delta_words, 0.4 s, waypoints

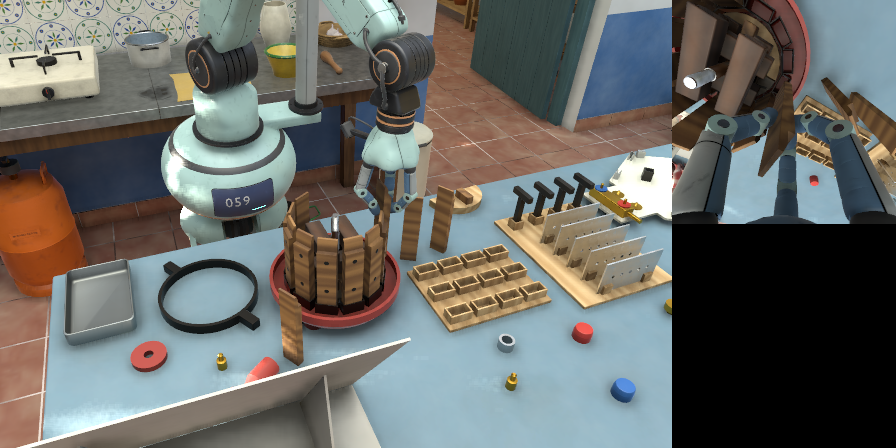R 87 519 762, -4 100 -2, 93 5 36, 7, tips 0 -15 146, 5 9 143, -5 9 142. Base. Camera 687, 0 59 81, 100 -1 0

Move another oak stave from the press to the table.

R left 2 up 5 away 56 cw 7 tipright 1 open 22t500532478i472478471m526478473 B500500500
